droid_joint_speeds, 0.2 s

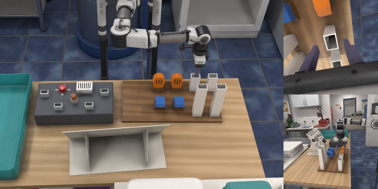R joints 15 96 -87 109 97 -91 7, 602 302 150, 0 0 -100, -100 4 0, 54. Torso joints 685. Base. Camera 1937 -79 1541, -65 6 -76, 6 100 3

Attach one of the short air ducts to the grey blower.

[-0.06, -0.04, -0.03, -0.07, 0.00, 0.01, 0.02, 0.51, 0.000, 0.000, 0.000, 0.00]
